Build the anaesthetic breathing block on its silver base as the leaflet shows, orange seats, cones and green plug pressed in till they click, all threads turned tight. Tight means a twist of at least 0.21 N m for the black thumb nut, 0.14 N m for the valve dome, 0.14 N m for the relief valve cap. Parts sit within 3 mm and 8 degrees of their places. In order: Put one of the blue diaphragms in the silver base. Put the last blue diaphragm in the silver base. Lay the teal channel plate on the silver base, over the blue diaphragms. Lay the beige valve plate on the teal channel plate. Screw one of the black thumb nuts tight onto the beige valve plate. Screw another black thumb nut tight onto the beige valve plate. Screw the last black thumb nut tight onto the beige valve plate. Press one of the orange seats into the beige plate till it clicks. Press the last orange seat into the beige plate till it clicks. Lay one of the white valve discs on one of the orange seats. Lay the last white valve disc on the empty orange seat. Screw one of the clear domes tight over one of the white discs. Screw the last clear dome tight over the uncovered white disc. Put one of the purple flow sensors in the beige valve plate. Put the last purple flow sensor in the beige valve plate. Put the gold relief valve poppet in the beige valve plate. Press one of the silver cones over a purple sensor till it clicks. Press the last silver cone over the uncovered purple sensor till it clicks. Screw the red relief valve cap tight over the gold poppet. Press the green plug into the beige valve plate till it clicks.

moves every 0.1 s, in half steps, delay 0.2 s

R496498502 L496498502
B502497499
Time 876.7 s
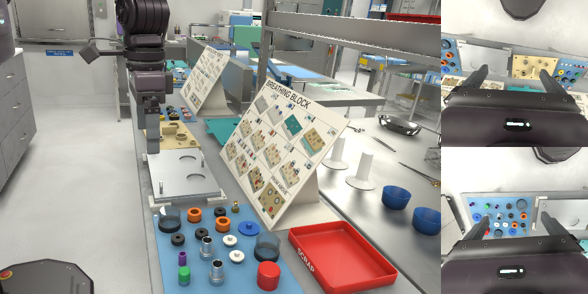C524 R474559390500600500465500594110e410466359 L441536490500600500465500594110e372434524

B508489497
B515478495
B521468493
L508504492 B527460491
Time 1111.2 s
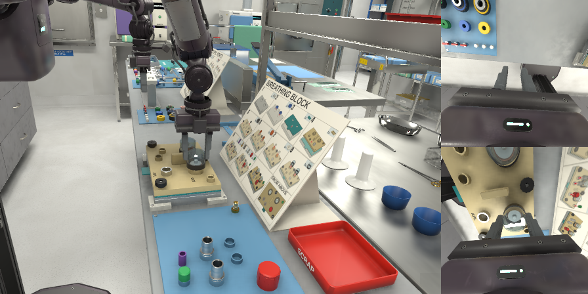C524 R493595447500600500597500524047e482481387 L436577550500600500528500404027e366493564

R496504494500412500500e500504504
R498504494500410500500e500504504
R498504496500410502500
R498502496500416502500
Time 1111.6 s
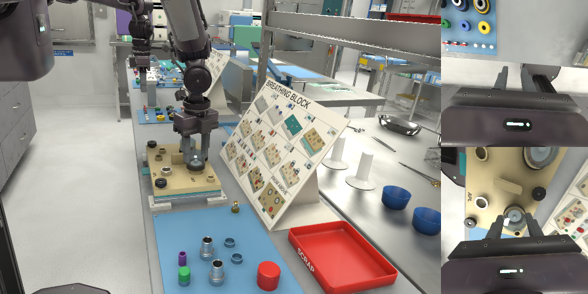C524 R493595447501600500571499571047e481480387 L436577550500600500528500404027e366493564

R498500496500448500500
hold
R496498498500498500500
R498498498
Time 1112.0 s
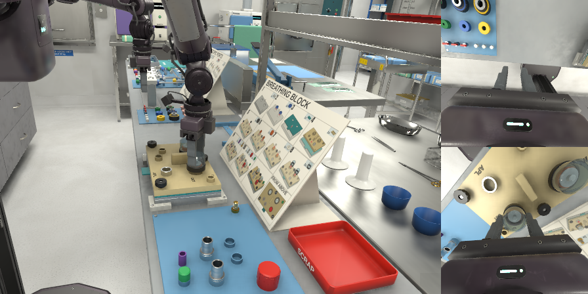C524 R493596446500600500529500596047e481478389 L436577550500600500528500404027e366493564

hold
R500506498
R498510500500508500500
R498508500500548500500
R498502500500590500500
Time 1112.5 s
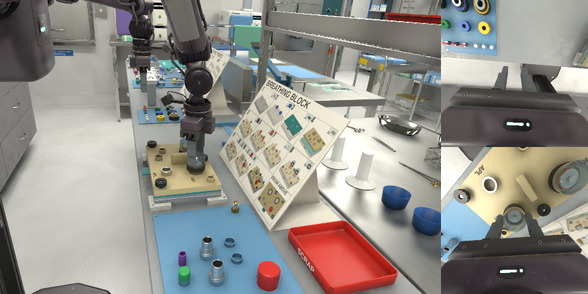C524 R493597446500600500529500596047e481479390 L436577550500600500528500404027e366493564

R498502500500608500500
R500502498500612500500
R500502498500612500500
R500502498500612500500
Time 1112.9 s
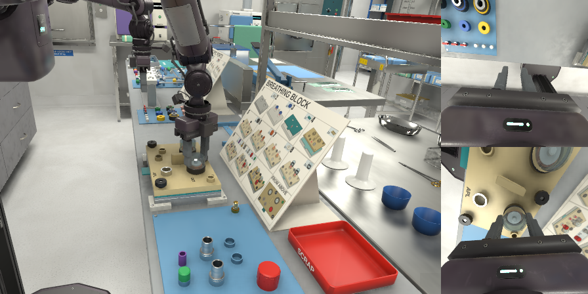C524 R493598447500600500576500565047e482484387 L436577550500600500528500404027e366493564

R500500498500612500500
R500500498500614500500
R500500498500614500500
R500500498500612500500e500526494
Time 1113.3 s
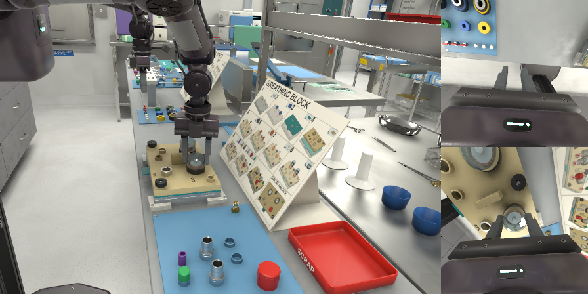C524 R493598447500600500599500486047e483492383 L436577550500600500528500404027e366493564

R500500498500610500500
R500500498500610500500
R500500498500612500500
R498500498500612500500
